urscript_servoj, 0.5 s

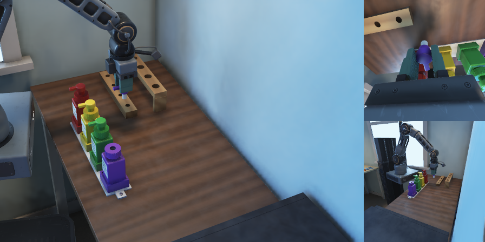R joints -15 20 114 0 46 1, 456 109 916, 1 1 -100, 25 -97 0, 27. Torso joints 458. Base. Camera 345 -1092 1728, 19 76 -62, 98 -20 5
servoj([-0.2677, 0.3413, 1.9876, 0.0028, 0.8002, 0.0093])
rq_move(183)
set_torso([0.458])
set_base([0.000, 0.000, 0.0000])

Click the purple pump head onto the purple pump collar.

servoj([0.0291, 0.1716, 2.1169, 0.0006, 0.8443, -0.2854])
rq_move(212)
set_base([0.000, 0.000, -0.0001])
